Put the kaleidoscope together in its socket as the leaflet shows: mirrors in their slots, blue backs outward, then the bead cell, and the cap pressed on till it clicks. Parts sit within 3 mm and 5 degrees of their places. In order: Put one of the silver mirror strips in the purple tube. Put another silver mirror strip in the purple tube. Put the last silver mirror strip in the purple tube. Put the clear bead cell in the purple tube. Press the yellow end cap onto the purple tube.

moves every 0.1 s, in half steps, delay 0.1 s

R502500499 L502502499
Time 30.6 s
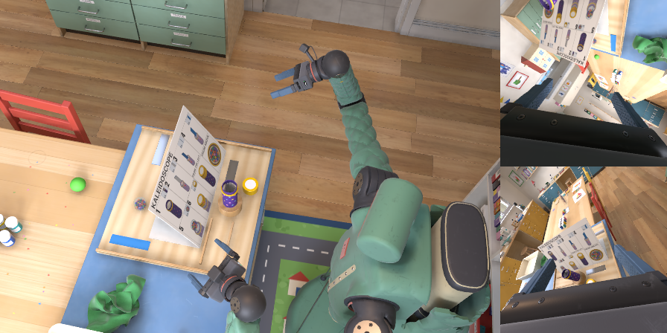C560 R525832517412548495515538591110e612917565 L474836367444546569440535428110e489889233

B499498501
B497494504
B494489509
B491483513
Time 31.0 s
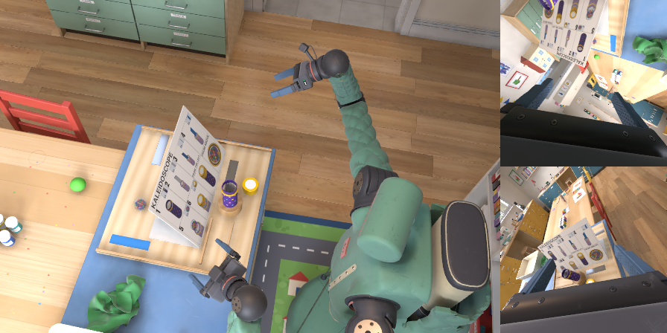C560 R525832517412548494514538592110e612917565 L474836368444546569440535428110e491889233

L502500499 B488476517
B486470521
B483464526
R502502501 B481460529
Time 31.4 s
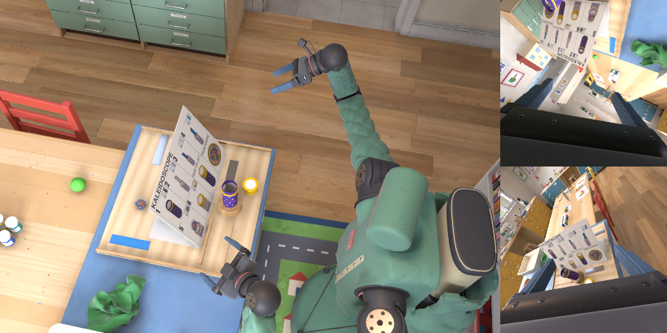C560 R524832522413548489509538592110e609917574 L482836370440546565444535424110e504889236

B478454534
B476450537
B474447539
B472442542
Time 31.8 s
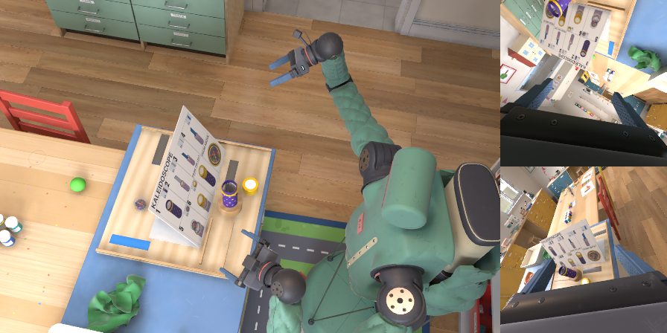C560 R523832529414548482501538593110e602917589 L494836373435546560451535420110e529889243

B472440543
B470435547
B470435547
B468431550
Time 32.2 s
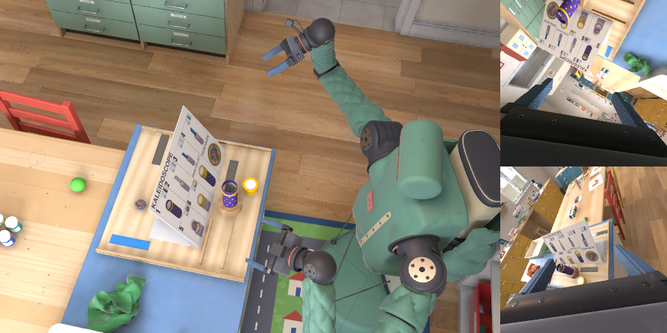C560 R519832539417548471490538592110e590917608 L510836381427546551462535414110e561889256

B468432549
B468431550
B468430550
B469432548
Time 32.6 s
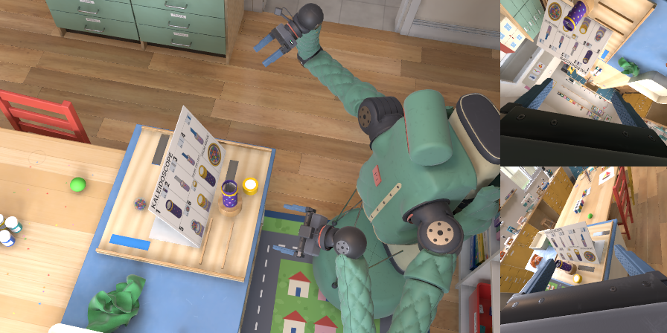C560 R513832551423548458475538589110e573917629 L529836394420546539476534409110e597889276

B469433549
B470436547
B471438545
L495508486 B472440544
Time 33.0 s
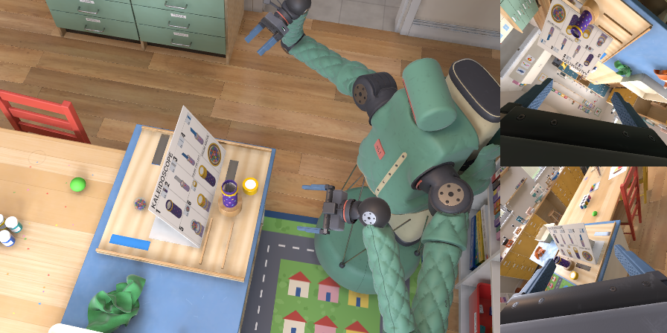C560 R506832561429547447462538585110e555915646 L545835408415546527489534407110e628890299

B474444540
B476449536
B477452535
B479457532
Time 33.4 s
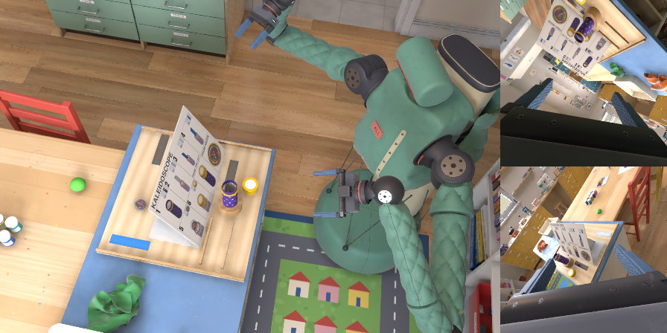C560 R499833567436548440453538580110e537915659 L554836420413546517500534406110e651890323

B483463527
B484468524
B487475519
B490480514
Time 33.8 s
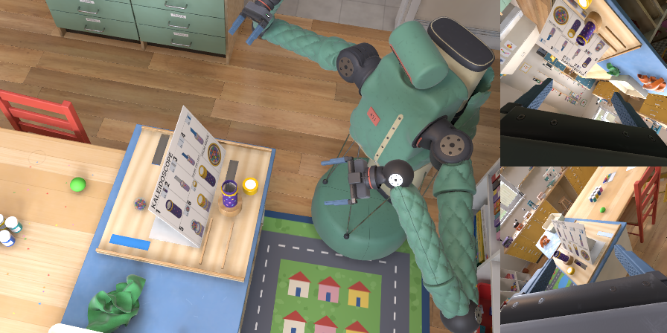C560 R495832571441547435447537576110e523912667 L562835428412546510507534406110e669890340

B494486509
B497492506
hold
hold
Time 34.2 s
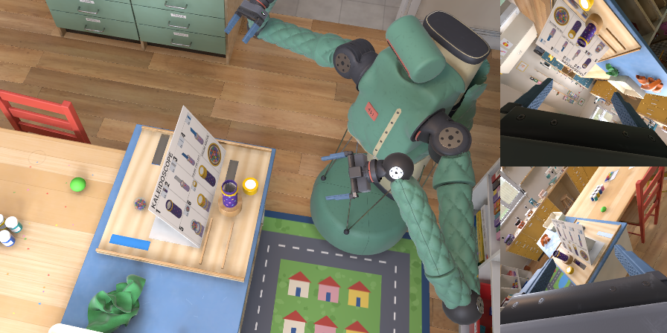C560 R492833573443548433445538574110e518913669 L562836431412546508510534407110e672890348

hold
hold
hold
hold
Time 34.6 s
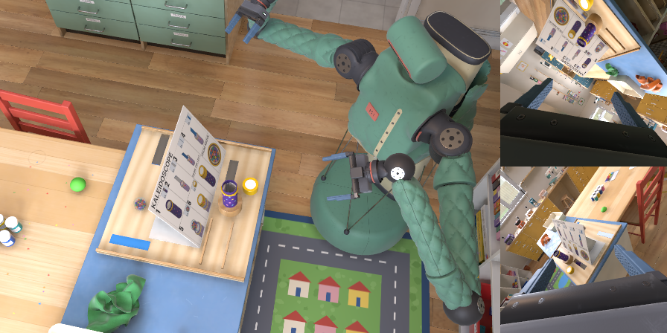C560 R492832572442547433445538574110e518914669 L563836431412546508509534407110e672890348

hold
hold
hold
hold
L482502514498494499460
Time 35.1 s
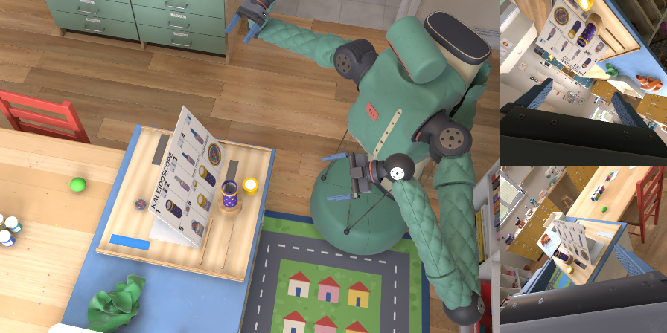C560 R492832572442548433445538575110e518914669 L563836431412546508509534407110e672890348

L463504532497486497460
L439512552495480495460
L427522564493474494460
L424530569491472494470
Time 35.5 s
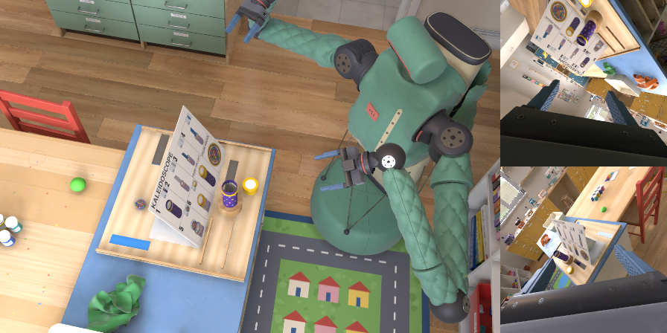C560 R492832572442548434445538575110e518914669 L558836436412547502516533407086e656885349

L426536569493472494500e329444552
L428542568494472492500e359410550
L433544565494472492500e388372547
L433548565494472492500e396354556
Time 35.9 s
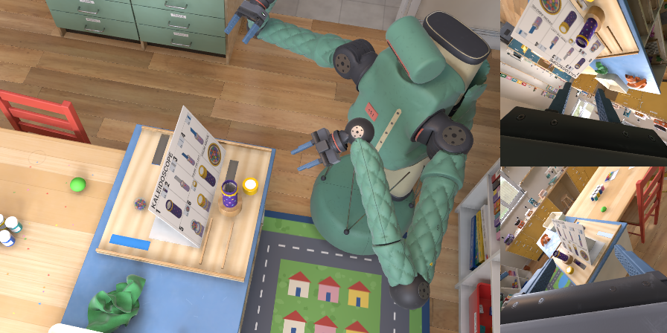C560 R492833572443548434445538575110e518913669 L539844452417552480538526411046e626873357

L433552565496472491500e397356568
L436556562496472491500e400360581
L436560562496472491500e400362596
L441564559498474491500e406376608
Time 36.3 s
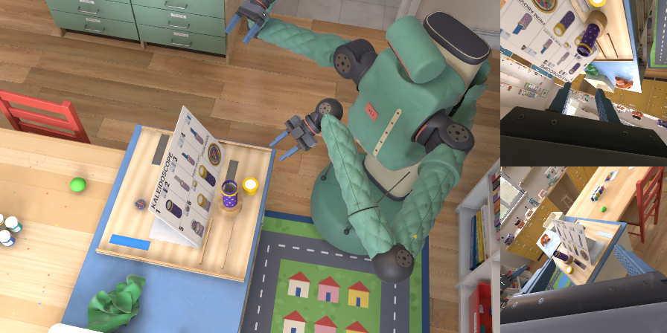C560 R492833572442548434445538575110e518913669 L525855466426555461557520420046e607844369

L443568559499472489500e406380620
L446570556501472490500e410396629
L448574557501474490500e416404637
L453578554501474490500e421416645
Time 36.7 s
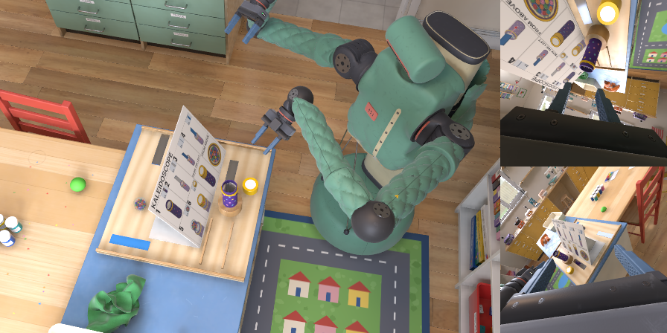C560 R492833572442548434445538575110e518913669 L512869479440559446573514434046e591819391

L453582552501474490500e422436649
L456586548503474490500e425464646
L459590545503472490500e423498635
L464594544503472490500e421540612
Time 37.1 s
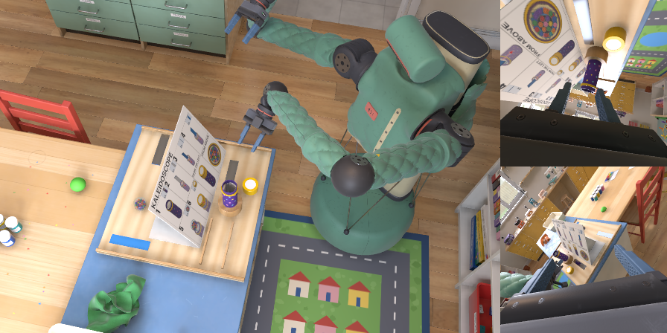C560 R492833572442548434445538575110e518913669 L501887490456562436586509449046e577805418

L467598541504472491500e420574591
L472604536504472491500e426590578
L475604531504474491500
L484586523503478495500
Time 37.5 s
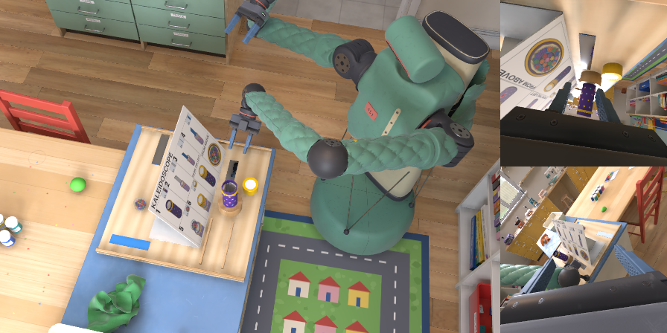C560 R492833572442548434445538575110e518912670 L494908498475566430595503469046e563817435

L492568514503484497500
L498548501502492499500
L501538490
L501520490
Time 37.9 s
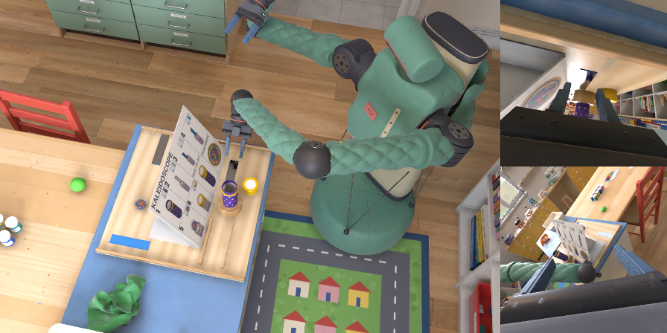C560 R492833572443548434445538575110e518912670 L491922502486568428598500480046e556830441

L501506496
hold
hold
hold
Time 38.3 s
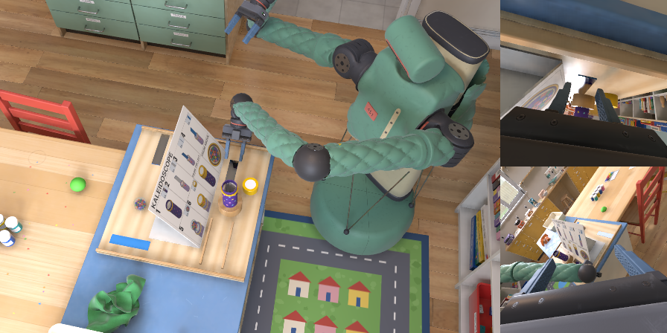C560 R492833572442548434445538575110e518912670 L491926501486569429598500481046e556832440

hold
hold
L505496497
hold
hold
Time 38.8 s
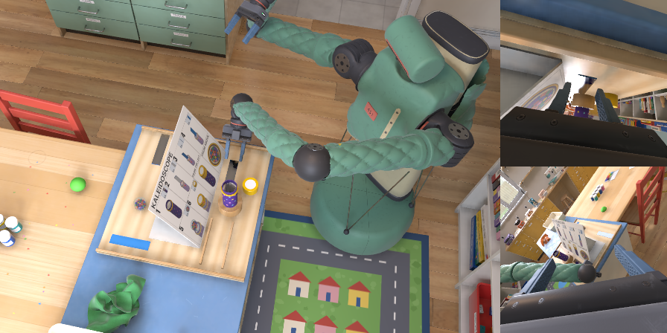C560 R492833572443548433445538575110e518912670 L491926500486569429598500480046e556831440

hold
L503510497
L503520495500498500500
L503520495
L503514497
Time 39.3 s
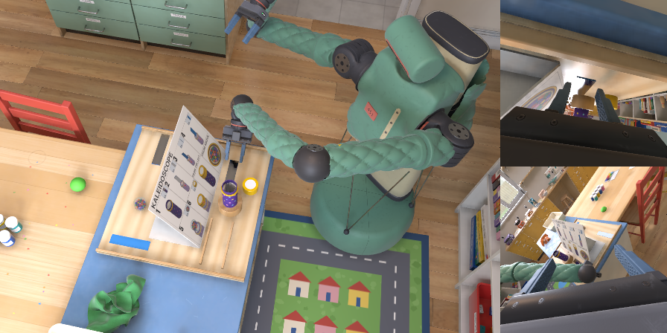C560 R492833572443548433445538575110e518912670 L491927500486569429598500481046e555833440

L502508499
L502506501
hold
hold
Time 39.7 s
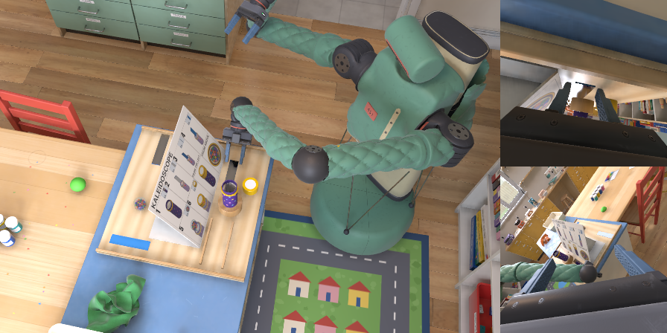C560 R492833572443548434445538575110e518912670 L491930499486569428598500481046e555834440

hold
L504504499
L504506499
L502508499
hold
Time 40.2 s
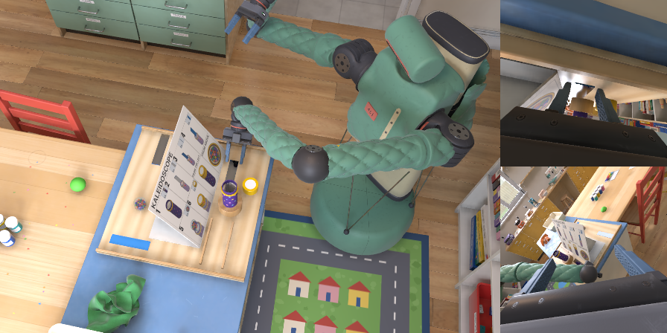C560 R492833572443548433445538575110e518912670 L491930500486568428598500481046e555834440

hold
hold
L503504497
L503502497502500499495
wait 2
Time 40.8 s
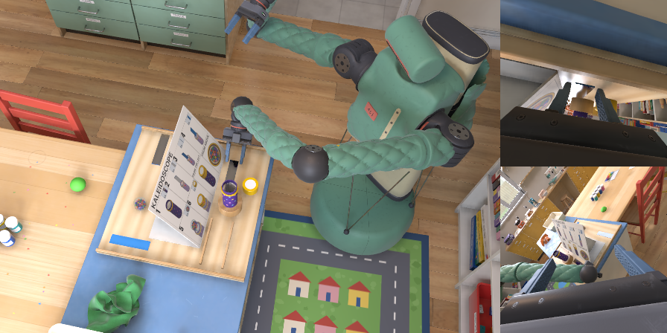C560 R492833572443548433445538575110e518912669 L491930500486568428598500481046e555834440

L502502499500500500495
hold
L502502499500500500495
hold
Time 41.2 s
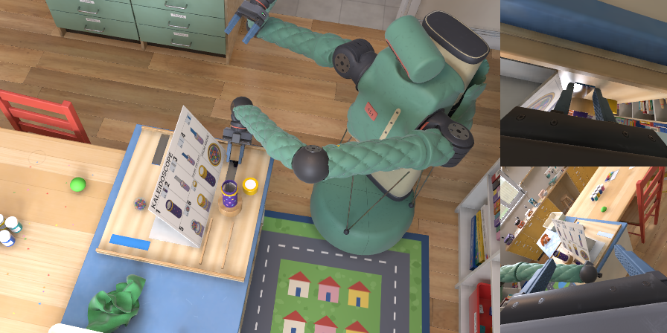C560 R492833572443548433445538575110e518912670 L491930500486568428598500481036e555834440

hold
L502502499502500501495
L502502499502500501495
L502502499500500500504
hold
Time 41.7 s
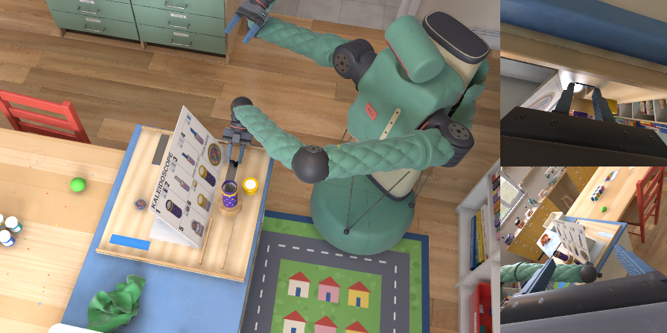C560 R492833572443548433445538575110e518912670 L491930500486569429598500481034e555834440

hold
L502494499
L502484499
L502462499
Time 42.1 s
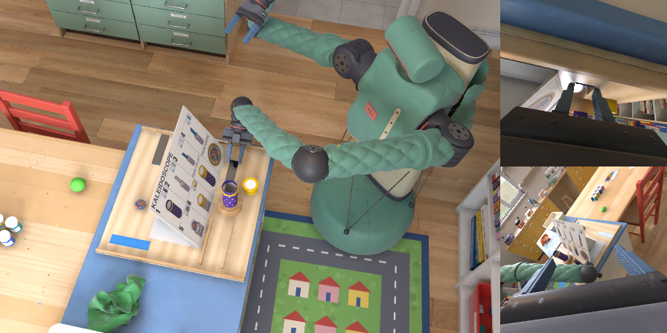C560 R492833572443548433445538575110e518912670 L491930500486568428598500481034e555834440

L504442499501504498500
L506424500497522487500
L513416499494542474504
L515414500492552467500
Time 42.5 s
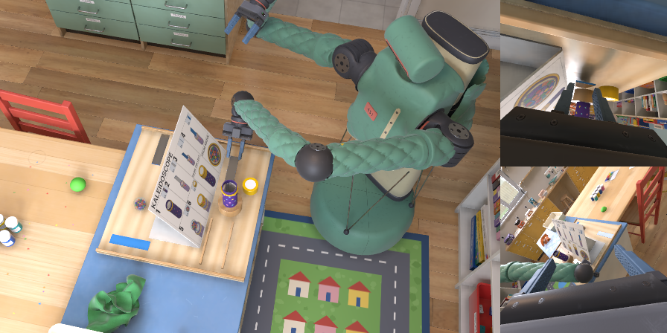C560 R492833572443548433445538575110e518912670 L491919500484569429597496475035e558827438

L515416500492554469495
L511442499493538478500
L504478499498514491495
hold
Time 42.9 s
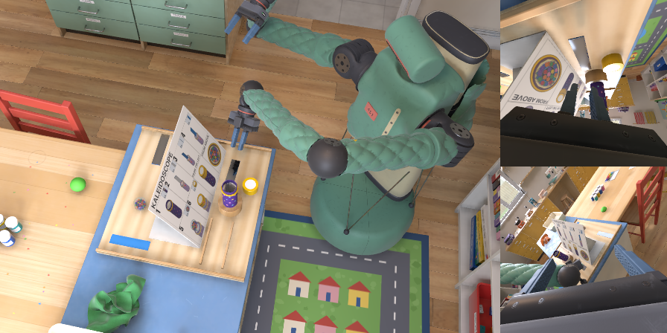C560 R492833572442548433445538575110e518912670 L494903500474569433579475444023e564814434

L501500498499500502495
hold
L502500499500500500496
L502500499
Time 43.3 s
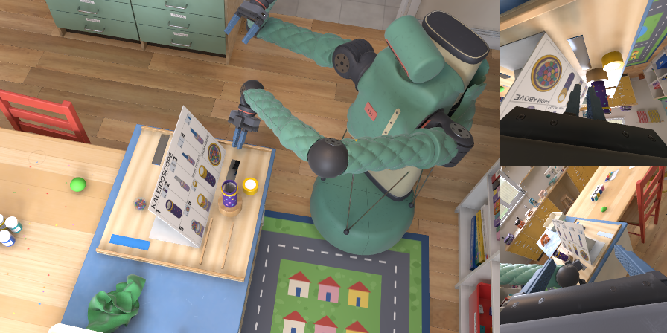C560 R492833572443548433445538575110e518912670 L494903500474569433579475444013e565814434

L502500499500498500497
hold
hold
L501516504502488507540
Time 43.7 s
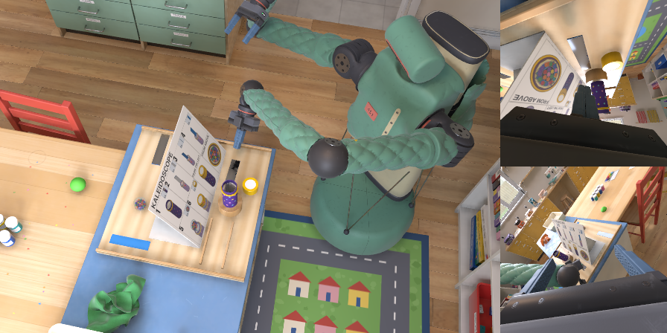C560 R492833572443548433445538575110e518912670 L494903500475569433579475444000e564814434

L497536510504476516540
R502500499 L496560514506464524540
L497572512509458529540
L500566508507460527521
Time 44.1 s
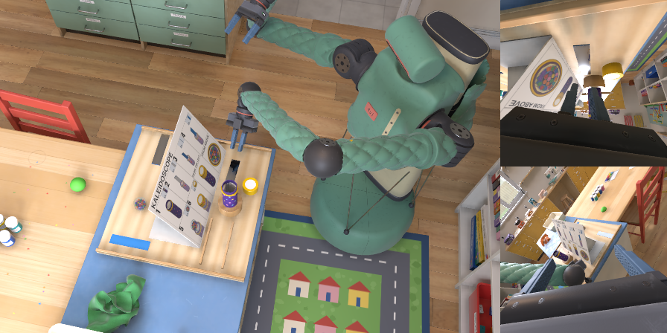C560 R492833572442548434445538575110e518912669 L493910501478569431589484457033e561820437

L501552502505470520500
L502550494503482511500
L501546488
L501532490
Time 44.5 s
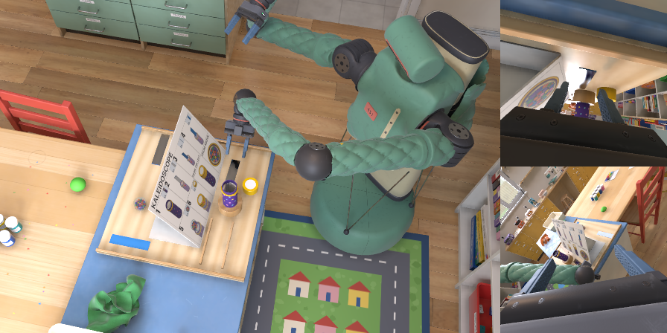C560 R492833572443548434445538575110e518912669 L492923502484569429598500478054e556830439

hold
hold
hold
L503506497500502500500
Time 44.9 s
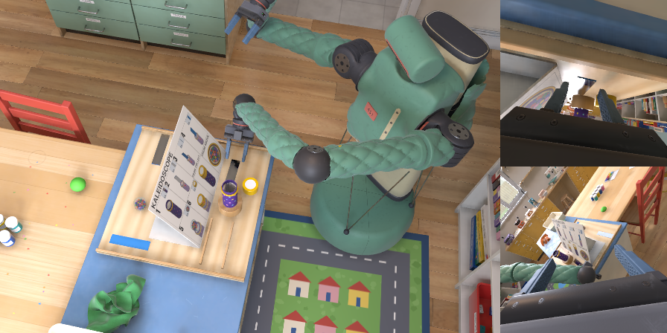C560 R492833572443548434445538575110e518912669 L492927501484569429598500478054e556832439

L504512493499504502500
L503514495
L501510496
L502508499
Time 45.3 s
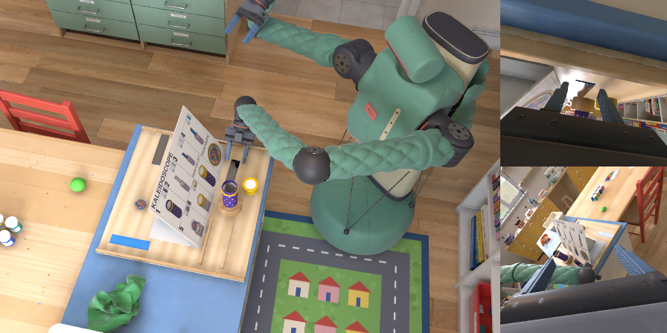C560 R492833572443548434445538575110e518912669 L492929500483569429597500476054e556833439

L502504499
hold
L502500501500500500495
hold
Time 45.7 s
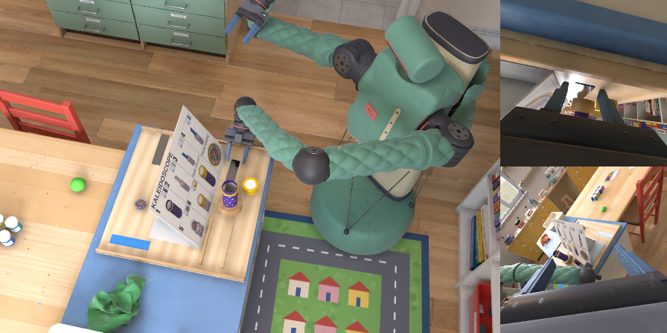C560 R492833572443548434445538575110e518912669 L492930500483569429597500477054e556834439

hold
L502500499500500500495
hold
L502500499500500500495
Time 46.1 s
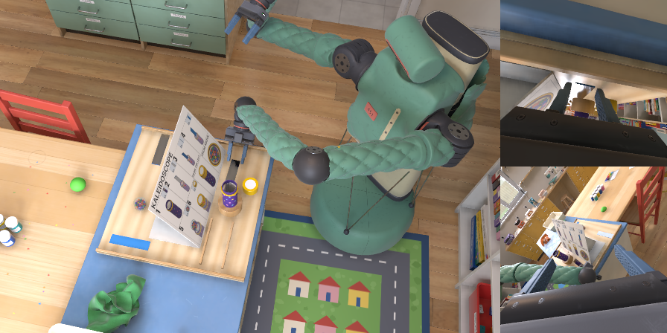C560 R492833572443548433445538575110e518913669 L492930500483569429597500477044e555834439

hold
L502500499500500500495
hold
L502500499500500500495
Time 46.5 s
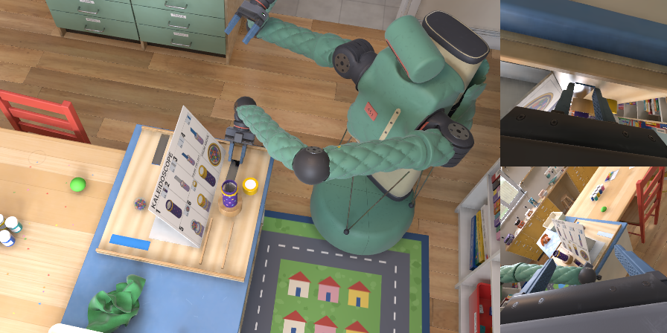C560 R492833572443548433445538575110e518913669 L492930500483568429597500477035e555834439

hold
L502500499500500500495
L502500499500500500504
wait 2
L502492499
L502482499
L501460498
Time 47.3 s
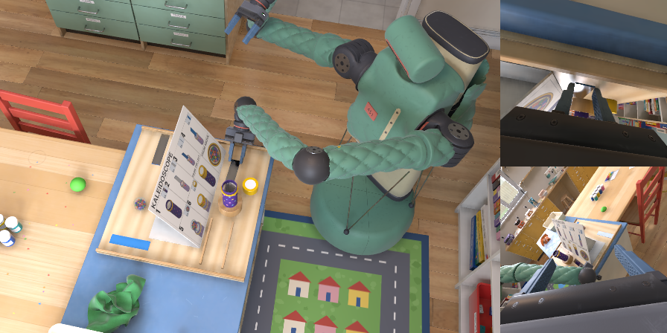C560 R492833572443548434445538575110e518913669 L492930500483568429597500476034e556833439

L502442499501504498500
L508426500497522487500
L513416499492542475500
L515414500489552470500
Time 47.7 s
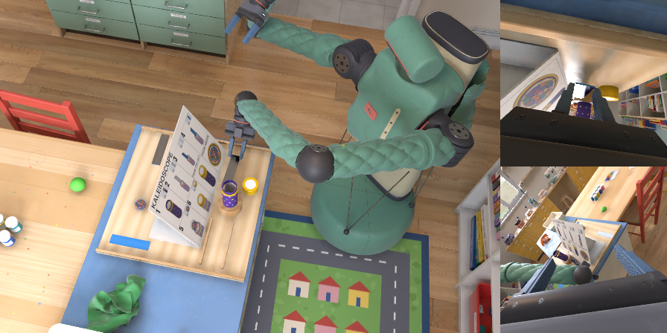C560 R492833572443548433445538575110e518912669 L493919500481569430595496470034e558826437

L515412500490554468500
L515414500488554468500e529434499
L515412498486554467500e533434498
L515414498485554469500e534438497
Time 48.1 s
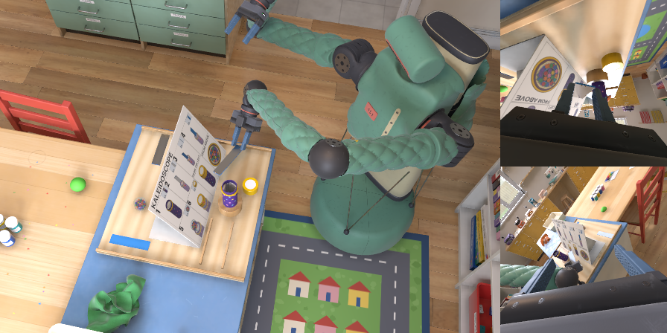C560 R492833572443548433445538575110e518913669 L495903500471569434578476442034e566812432

L516414496485554471500
L516414494483554471500
L517416492482554473500
L515414491480556472500
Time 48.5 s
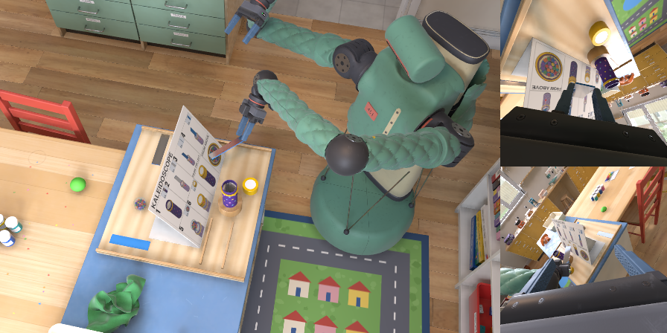C560 R492833572443548433445538575110e518913669 L498883500460569440537452420034e576798427

L515416491480554474500
L515416490478554474500
L516416488477554475500e545458487
L514414485477556477500e547460486
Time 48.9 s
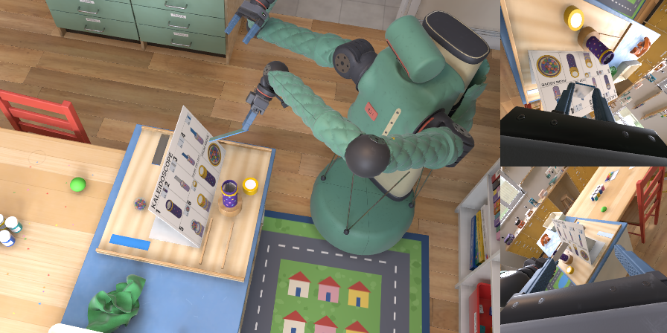C560 R492833572443548433445538574110e518913669 L501865498451570448493437422034e588789420

L515416483477554477500
L515418481475554479500
L515418481475556479500
L514418477474556481500
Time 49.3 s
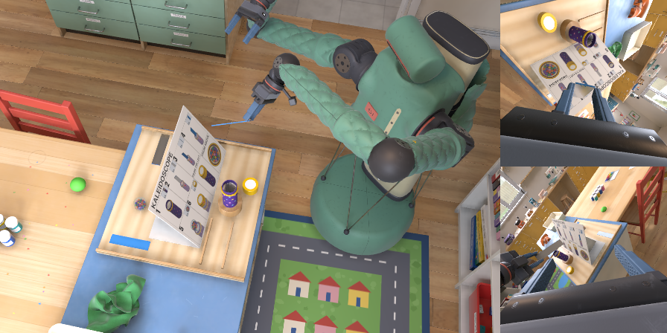C560 R492833572443548433445538574110e518913669 L504848495444570457455430445034e601781412

L513420473474554483500
L513422468471554484500e543486476
L514424464471554484500e542490476
L511424457471556484500e542498468
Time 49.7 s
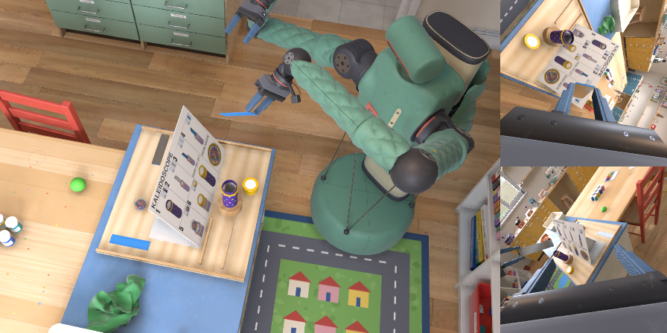C560 R492833572443548433445538574110e518913669 L507833491438571466433430477034e613779403

L509434451471554486500e536508464
L504446439470556488500e533518459
L499460432470556490500
L491488425470556490500
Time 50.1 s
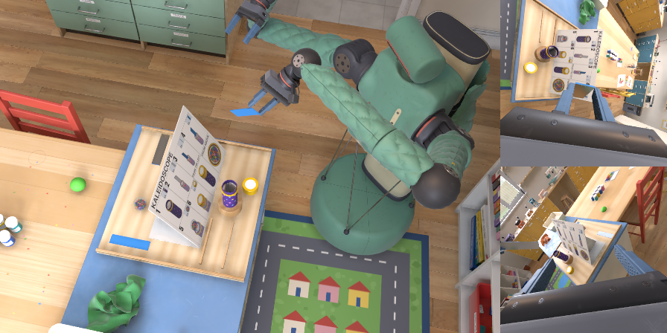C560 R492833572442548433445538574110e518913669 L509816480433571478426439527034e625781392

L484514426469556492500
L476542436469556494500
L472558447468554496500e490552468
L469568459468554496500e482550475
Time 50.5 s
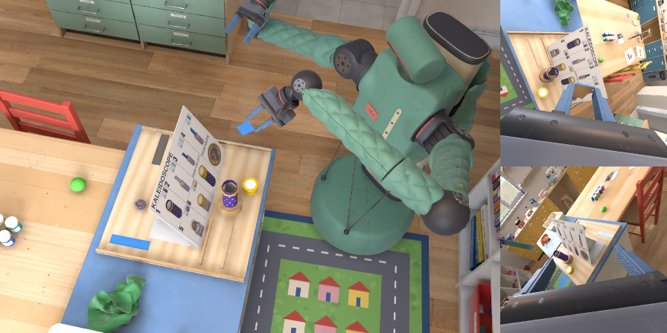C560 R492833572442548433445538575110e518913669 L505818466431572489442454567034e631793379

L471572470468556498500e476550479
L469576477469556498500
L470580482467556500500
L470578488468556502500
